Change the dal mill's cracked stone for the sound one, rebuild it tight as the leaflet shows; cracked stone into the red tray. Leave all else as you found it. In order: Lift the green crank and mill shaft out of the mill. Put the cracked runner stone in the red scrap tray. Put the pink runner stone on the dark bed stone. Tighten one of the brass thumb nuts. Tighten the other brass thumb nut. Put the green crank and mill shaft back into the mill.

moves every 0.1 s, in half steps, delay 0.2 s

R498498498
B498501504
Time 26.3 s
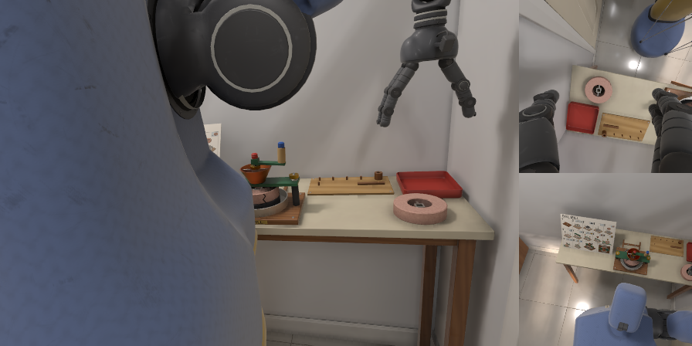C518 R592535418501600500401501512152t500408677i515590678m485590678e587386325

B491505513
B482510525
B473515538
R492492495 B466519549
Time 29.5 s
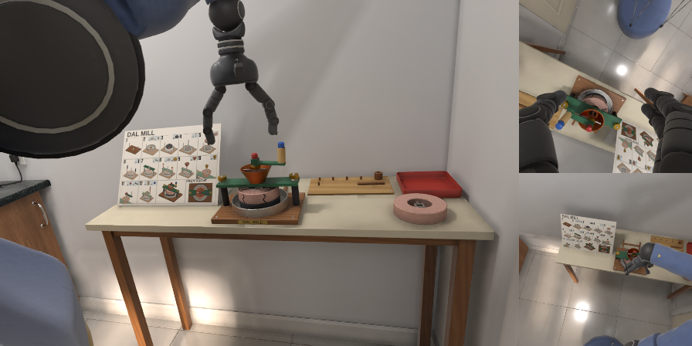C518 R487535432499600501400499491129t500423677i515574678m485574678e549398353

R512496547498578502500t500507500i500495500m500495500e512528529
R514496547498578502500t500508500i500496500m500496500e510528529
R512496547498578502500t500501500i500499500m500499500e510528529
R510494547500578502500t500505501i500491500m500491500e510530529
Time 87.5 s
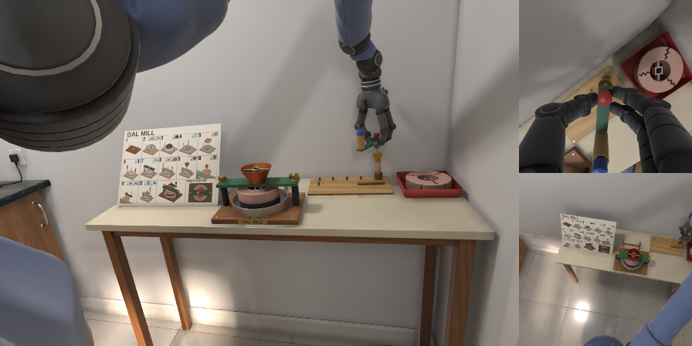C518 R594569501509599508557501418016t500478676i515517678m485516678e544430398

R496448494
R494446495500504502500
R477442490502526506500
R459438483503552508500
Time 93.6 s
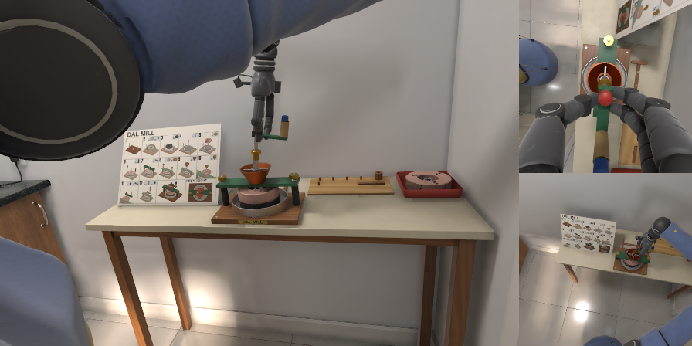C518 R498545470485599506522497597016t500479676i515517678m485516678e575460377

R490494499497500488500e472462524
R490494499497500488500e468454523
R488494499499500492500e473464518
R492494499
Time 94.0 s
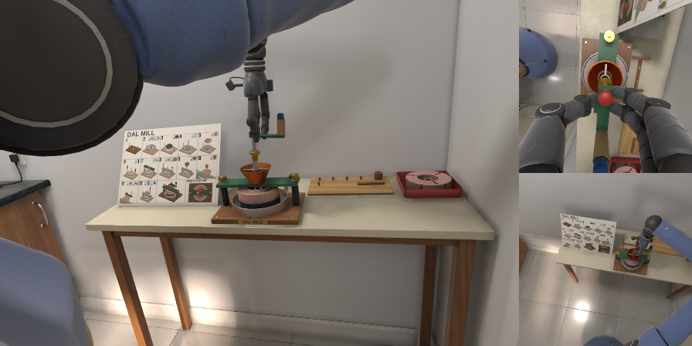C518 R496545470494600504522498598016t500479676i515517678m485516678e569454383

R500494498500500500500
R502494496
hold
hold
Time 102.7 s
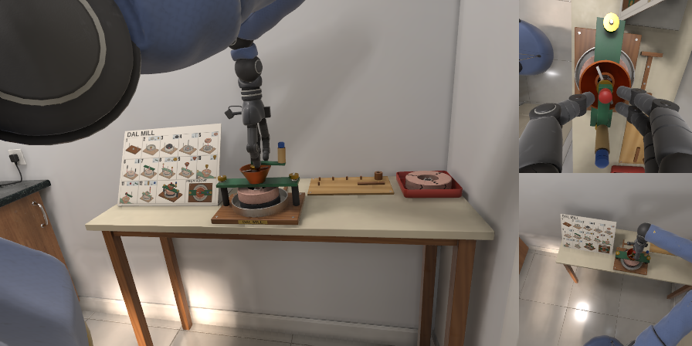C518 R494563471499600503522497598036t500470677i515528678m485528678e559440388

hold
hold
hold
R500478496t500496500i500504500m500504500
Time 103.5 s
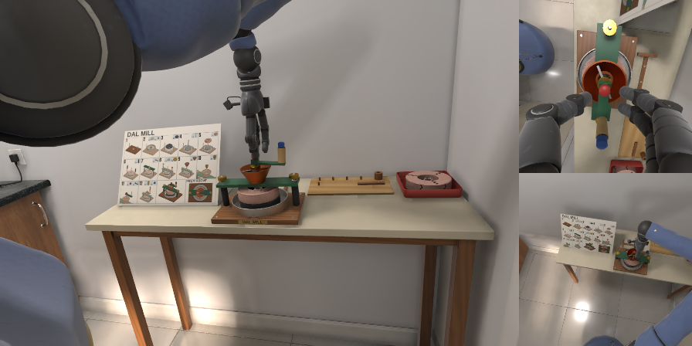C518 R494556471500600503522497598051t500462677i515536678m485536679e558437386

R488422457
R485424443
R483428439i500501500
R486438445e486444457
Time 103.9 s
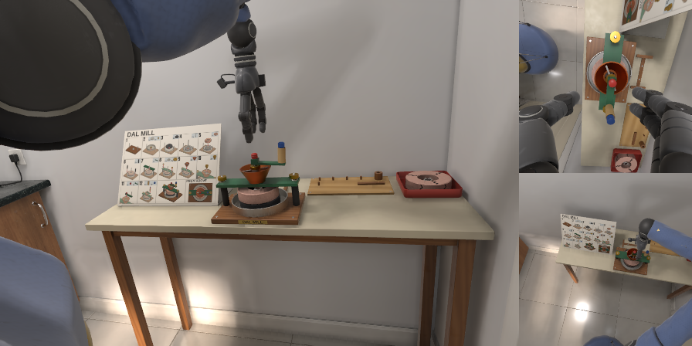C518 R492540465499600504522496597089t500444677i515555678m485555679e559428379

R488452457e477436462
R492472475
hold
R500500498
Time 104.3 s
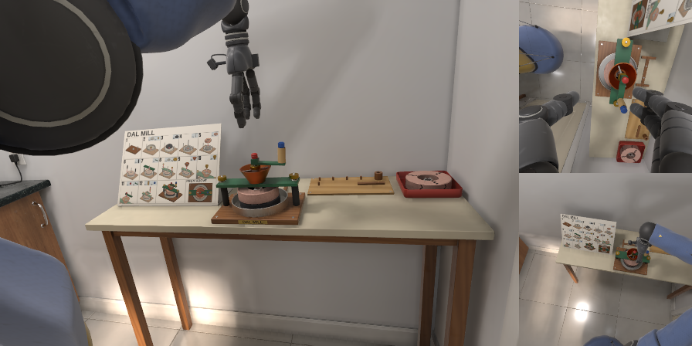C518 R490528454500600504522496597090t500443677i515555678m485555678e557417369

hold
hold
hold
hold
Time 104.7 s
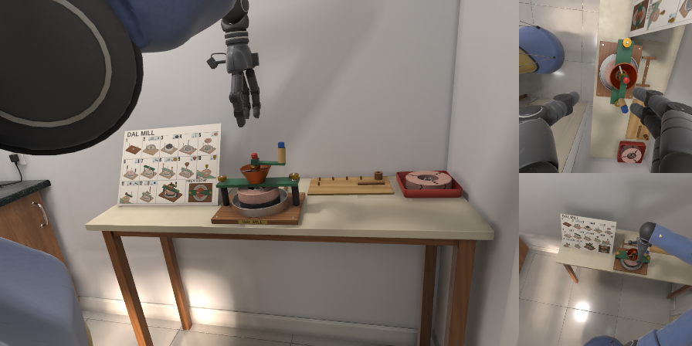C518 R490528454499600503522497597090t500444677i515555678m485555678e557416368

hold
hold
hold
hold
hold
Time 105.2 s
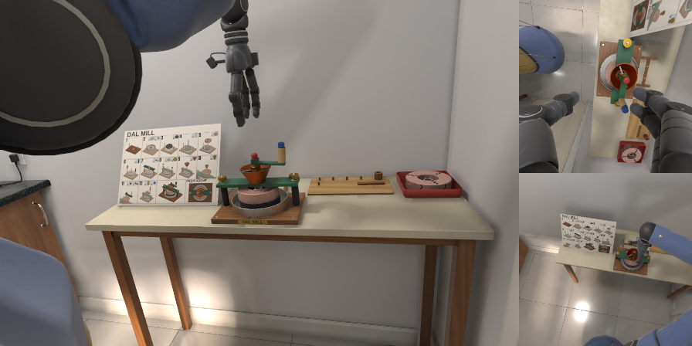C518 R489528454499600503522497598090t500444677i515555678m485555678e557416368

hold
hold
hold
hold
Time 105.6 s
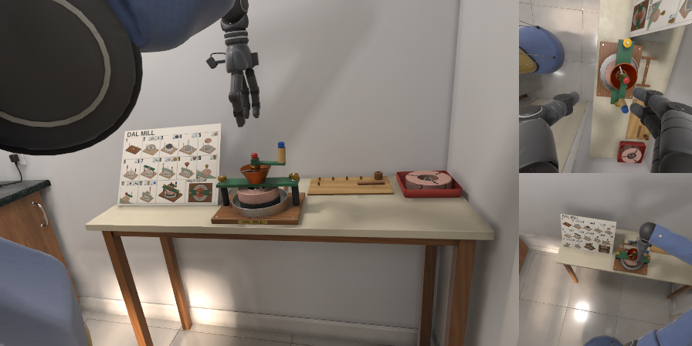C518 R489528454499600503522497598090t500444677i515555678m485555678e557416368

hold
hold
hold
hold
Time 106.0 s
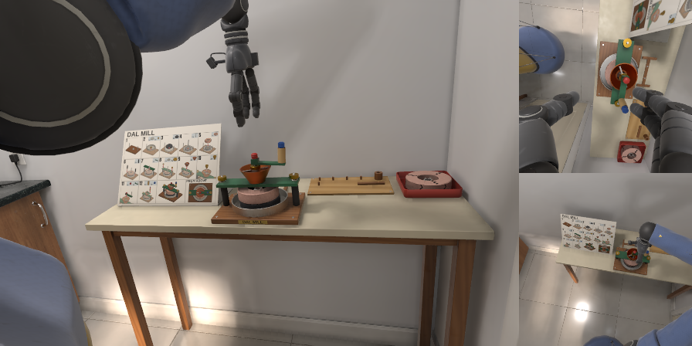C518 R489528454499600503522497598090t500444677i515555678m485555678e557416368

done
